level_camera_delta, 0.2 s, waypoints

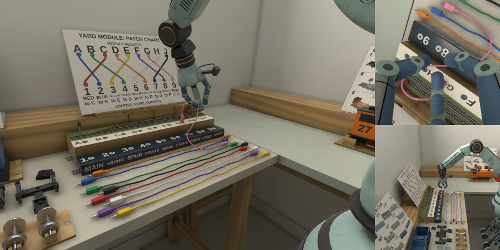R 52 178 743, 35 90 26, -77 43 -47, 21, tips 0 -18 147, 16 9 147, -16 9 147. Base. Camera 326, 1 33 94, 100 -4 0

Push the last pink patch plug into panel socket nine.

R523520480506496488501t500500500i501500500m499500500
